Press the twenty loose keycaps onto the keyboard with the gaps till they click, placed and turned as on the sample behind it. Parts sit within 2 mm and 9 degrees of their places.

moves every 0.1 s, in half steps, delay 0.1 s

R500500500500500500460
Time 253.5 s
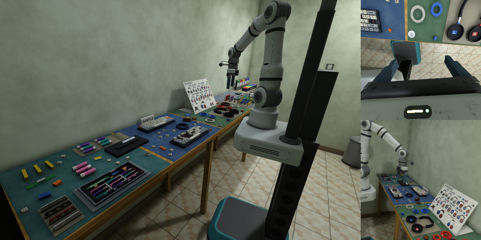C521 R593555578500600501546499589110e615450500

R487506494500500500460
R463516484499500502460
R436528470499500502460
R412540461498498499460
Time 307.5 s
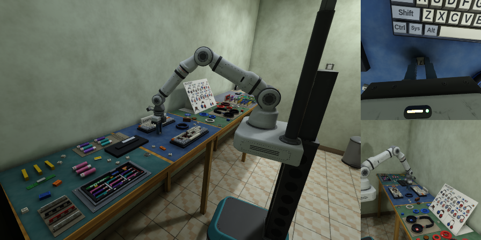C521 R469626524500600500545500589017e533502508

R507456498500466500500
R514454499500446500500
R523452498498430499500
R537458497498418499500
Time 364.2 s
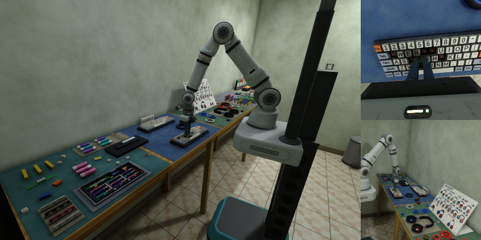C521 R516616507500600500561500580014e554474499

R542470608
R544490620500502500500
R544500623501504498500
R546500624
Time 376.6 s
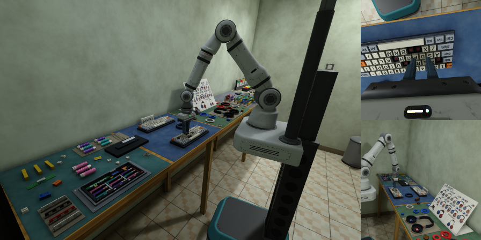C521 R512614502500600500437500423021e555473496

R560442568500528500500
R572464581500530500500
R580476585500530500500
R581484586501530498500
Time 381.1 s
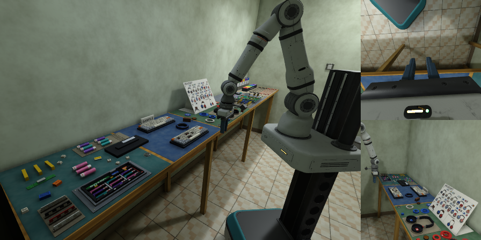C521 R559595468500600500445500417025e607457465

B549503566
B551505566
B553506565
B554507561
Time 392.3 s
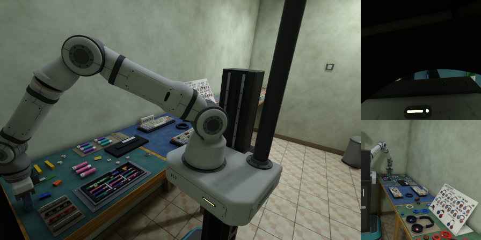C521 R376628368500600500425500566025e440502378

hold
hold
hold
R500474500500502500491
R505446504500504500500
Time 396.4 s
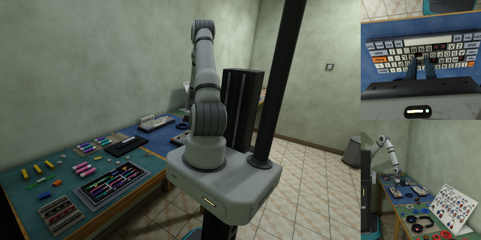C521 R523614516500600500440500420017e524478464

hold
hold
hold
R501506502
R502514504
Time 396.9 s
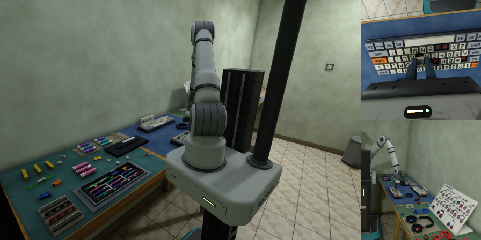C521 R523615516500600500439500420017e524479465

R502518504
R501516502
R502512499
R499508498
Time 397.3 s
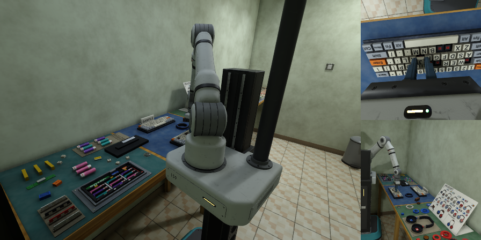C521 R524618517500600500439500420017e524481467

R499504498
hold
hold
R500498500500500500510
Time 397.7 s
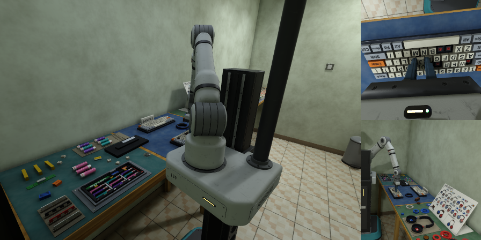C521 R524620517500600500440500420017e524482468

R500500500500500500505
R500500500
hold
hold
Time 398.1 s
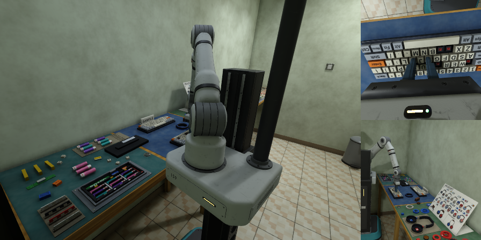C521 R524620517500600500440500420022e524482468

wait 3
R500496500
R500494500500500500484
hold
hold
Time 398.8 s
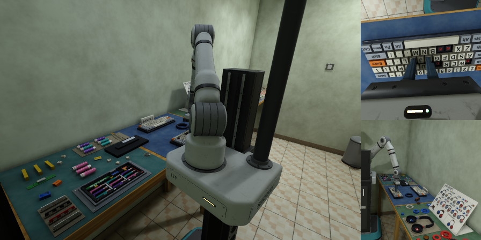C521 R524619517500600500440500420022e525481467

hold
hold
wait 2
R500508500
R500516500
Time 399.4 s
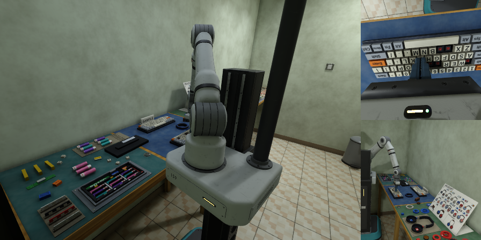C521 R524619517500600500440500420002e525481467

R500516500
R500518500
R500520500
R500522500
hold
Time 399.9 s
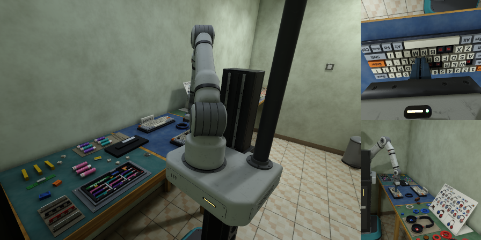C521 R524620517500600501440501420002e525482468

hold
R497496499500500500523
R488470495500498500500
R457450478500492500500
R421448458500484500500
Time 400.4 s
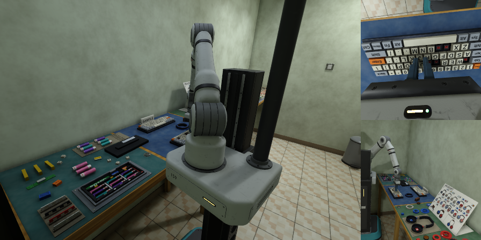C521 R522616516500600500440500420015e524480466

R394470445500474500500
R383490441500466500500
R382498438498456501500
R382500438498448501500
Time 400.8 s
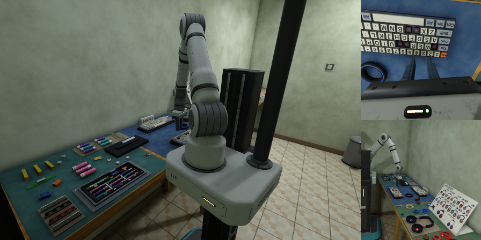C521 R500611505500600501458501409025e513473457

R380500439500446500500
R380500439500446500500
R379500437498444501500
R379500437499444503500
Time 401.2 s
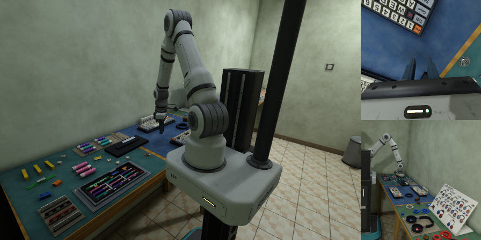C521 R474611492501600500496501400025e498472451

R380500439499444503500
R380500439498444501500
R380500439498444501500
R380500439498444501500
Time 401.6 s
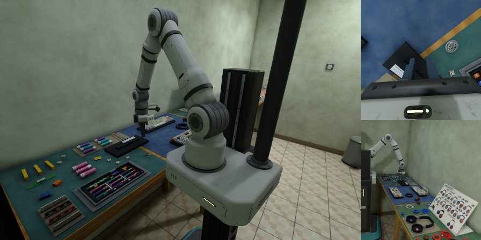C521 R452611481501600500532500405025e484473443

R380500439499444503500
R378500440499444503500
R379502437498444501500
R379500437500444500500
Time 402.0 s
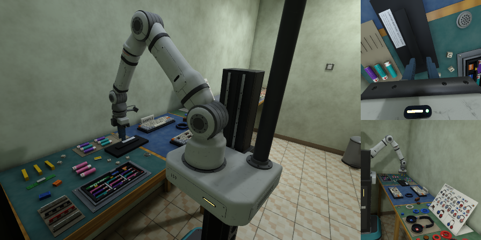C521 R423611467500600500571500429025e470477435

R380500439501446502500
R380500439499446503500
R380502439498444501500
R380502439498446501500
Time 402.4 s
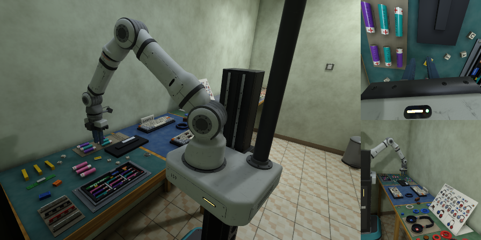C521 R400611455500600501591500458025e458485427

R380500439498450501500
R383502440498456501500
R389512443499466503500
R404526451501476502500
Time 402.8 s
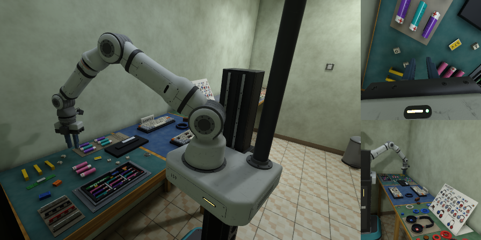C521 R372611441501600500600499498025e445497420

R439536469500486500500
R474540489498494501500
R496526500499498503500
R501510502
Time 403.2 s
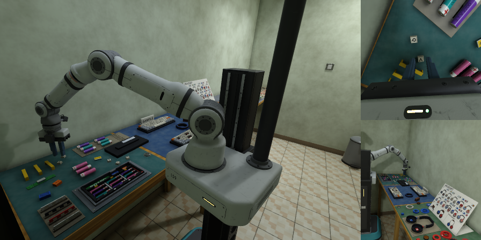C521 R360619436501600500600499507025e437510416

R500500500
hold
R500502500
R501516488
R501532479
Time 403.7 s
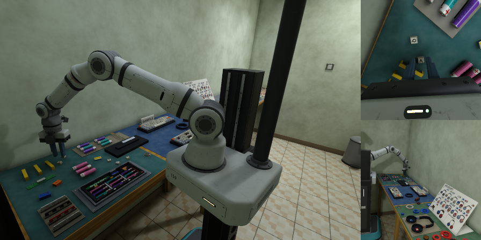C521 R360619436500600500600500507025e437511416

R500540482
R498536492
R499524498
R502512499
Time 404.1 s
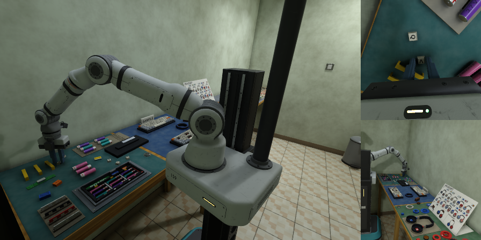C521 R360626433500600500600500507025e435515415

R500502500
R500502500500500500490
hold
hold
hold
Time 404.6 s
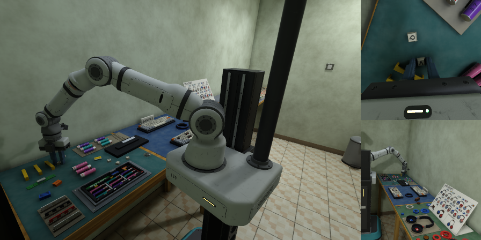C521 R360628433500600500600500507024e434515415

hold
hold
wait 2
R503476501499500498491
R508448503499502498500
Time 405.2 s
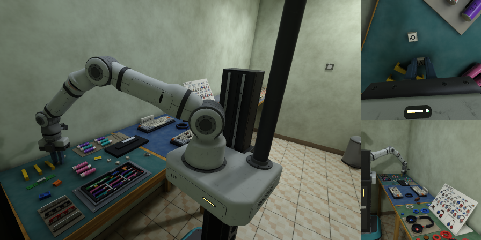C521 R360627432500600500600500507017e434516415

R527420513500508500500
R556416525500516500500
R588442542500526500500
R611476552499536498500
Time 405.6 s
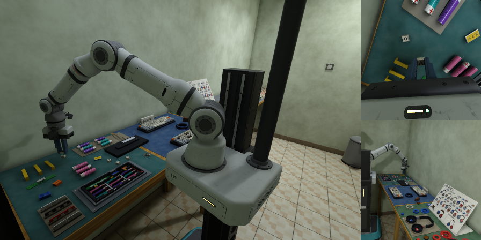C521 R368612436499600500600501499017e441503415

R620496557501544497500
R620500557502550499500
R622500556502554499500
R622498556499556498500
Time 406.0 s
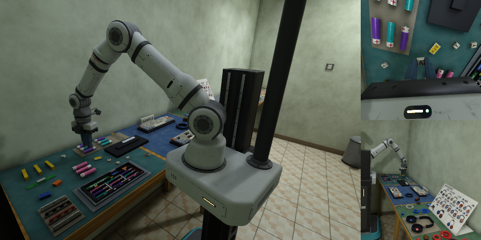C521 R394611447499600500594501466017e453487422

R620498557499556498500
R621500559502554499500
R622500556502554499500
R622500556499556498500
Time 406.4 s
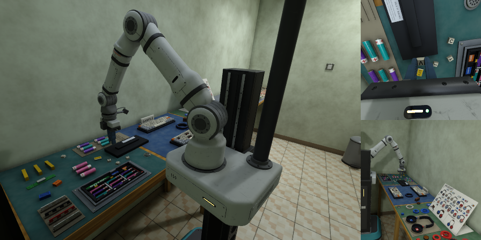C521 R420611459499600500573501432017e465478429

R620500557499556498500
R620500557501554497500
R620498557502554499500
R622500556502556499500
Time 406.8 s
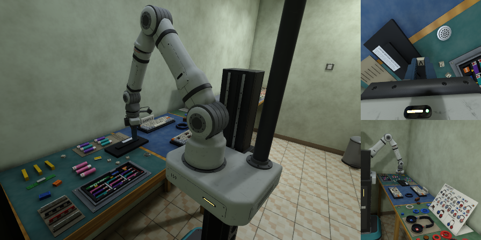C521 R446611470500600500540500408017e478473437

R620500557501556497500
R620500557501554497500
R620498557500554500500
R621500559500556500500
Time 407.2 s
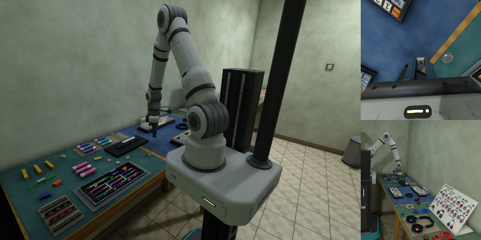C521 R468611480500600500505500400017e492470444

R621500559501556497500
R619500559501554497500
R619500559501548497500
R618502558500542500500
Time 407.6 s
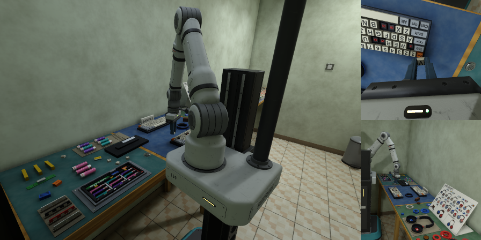C521 R497611493499600500460500408017e508469451

R611516552500534500500
R595530547501526497500
R559540530501514497500
R524542515502506499500
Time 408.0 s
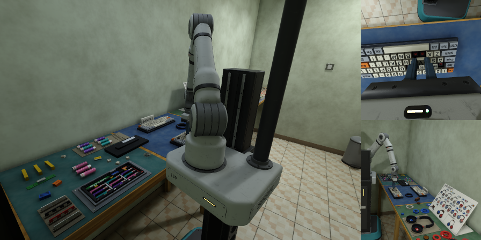C521 R519615503500600500440500420017e521473458

R505528504
hold
hold
hold
hold
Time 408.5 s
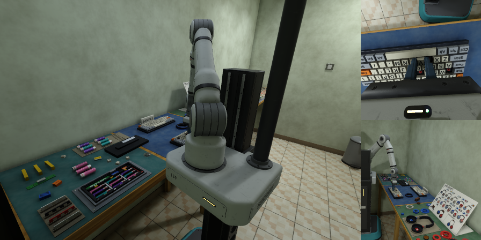C521 R521620504500600500439500421017e523477463

R498500501
hold
R498500501
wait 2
R500500500
R500500500500500500510
R500500500500500500505
hold
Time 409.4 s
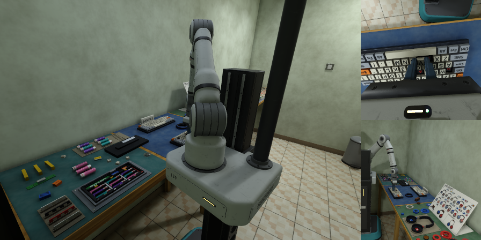C521 R521620504500600500439500421017e523477463

hold
hold
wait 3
R500498500
R500496500500500500484
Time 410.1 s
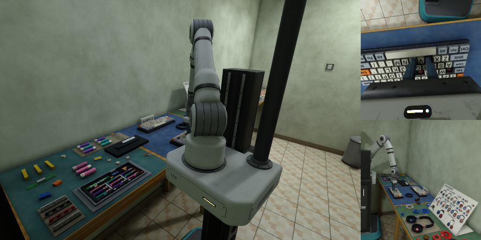C521 R521620504500600500439500421022e523477463

R500496500
hold
hold
hold
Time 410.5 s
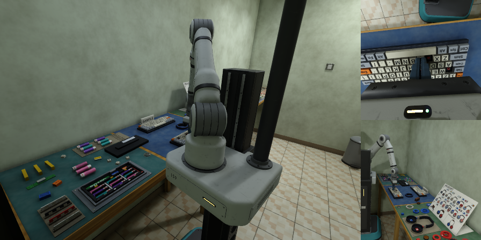C521 R521619504500600500439500421002e523477463

R500506500
R500514500
R500514500
R500516500
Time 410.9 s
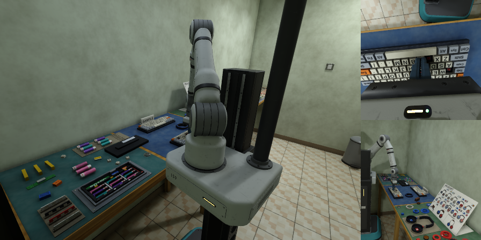C521 R521620504500600501439500421002e523477463

R500518500
R500520500
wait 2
R497496499497500499523
R489472497499498498500
R459452486500492500500
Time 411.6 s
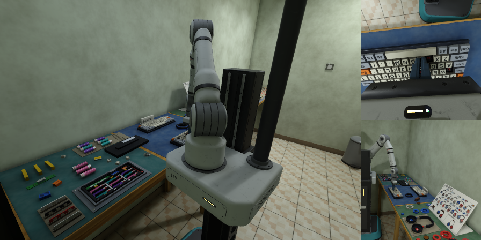C521 R521620504500600501439500421002e522477463

R423448470500484500500
R395468463500474500500
R384488459500466500500
R380498457500456500500
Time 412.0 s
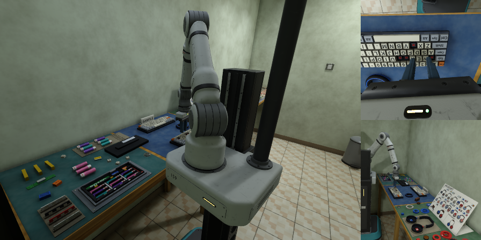C521 R506611499501600500449500414025e514471455

R378500456498450501500
R378502456499446503500
R378502458499444503500
R378500458501444502500
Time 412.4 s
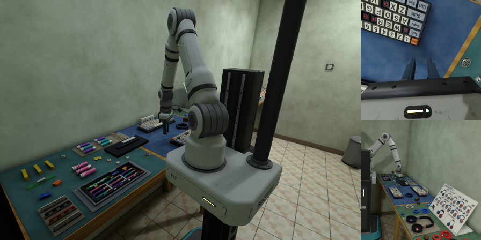C521 R481611491501600500481500402025e500471450

R377500458500444500500
R376500457498444501500
R377500458498444501500
R378500458499444503500
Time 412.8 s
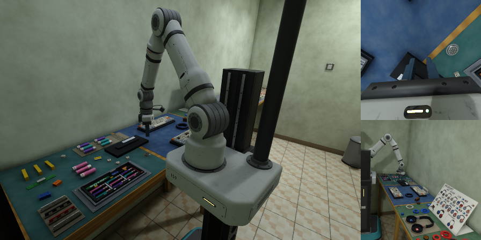C521 R455611482501600500522500402025e485473444

R378502458499444503500
R378500458498444501500
R377500458498446501500
R377500458499446503500
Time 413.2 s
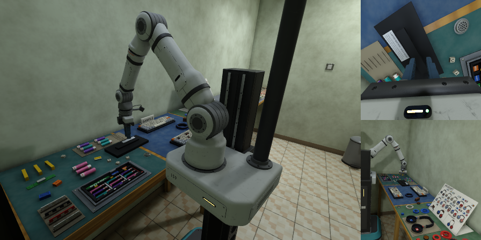C521 R429611474501600500559500419025e472478438

R378500458499444503500
R378500458500444500500
R378502456500446500500
R378502456499446503500
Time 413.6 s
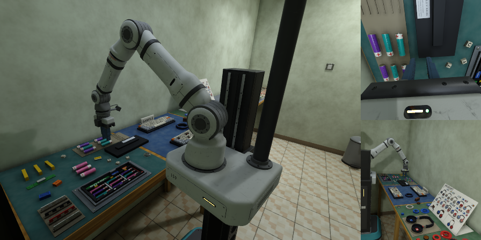C521 R402611465501600500586500449025e459486432

R378500458499446503500
R379500459499450503500
R381502458500456500500
R389514461500466500500
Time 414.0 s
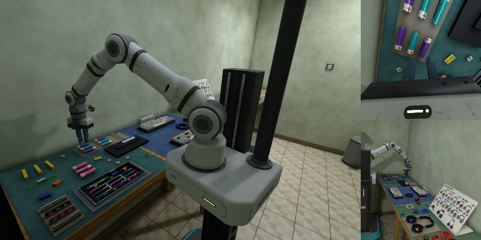C521 R380611457500600500598500482025e446499427

R405528466499476503500
R442538481499486503500
R477538494
R496524500
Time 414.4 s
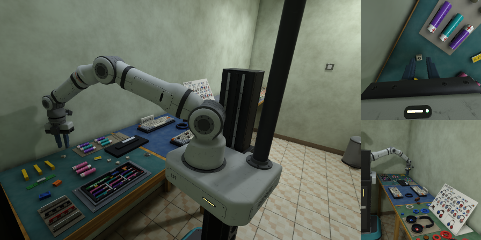C521 R358615450500600500600500505025e436516423

hold
hold
R500498500500500500500
hold
hold
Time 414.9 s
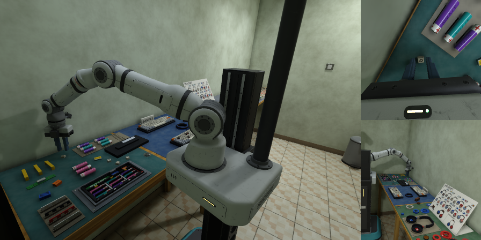C521 R356619449500600500600500506025e435519423

R500516491
R500534482
R501542484
R501536493
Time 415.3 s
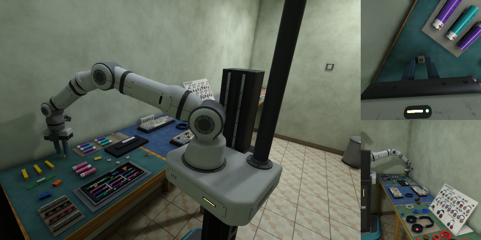C521 R356623447500600500600500506025e435521422

R500522500
R500510500
R500504500
R502502499500500500490
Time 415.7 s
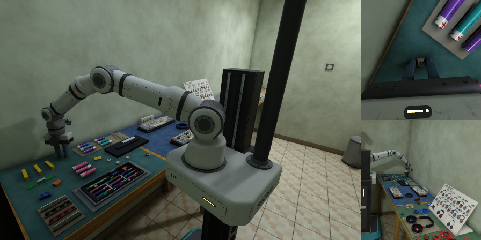C521 R356628447500600500600500506025e434524422

hold
hold
hold
hold
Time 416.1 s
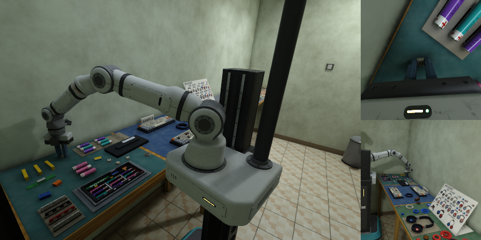C521 R356628447500600500600500506017e434524422

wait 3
R502478499500500500491
R505450502500496500500
R525422509500490500500
R550416519500482500500
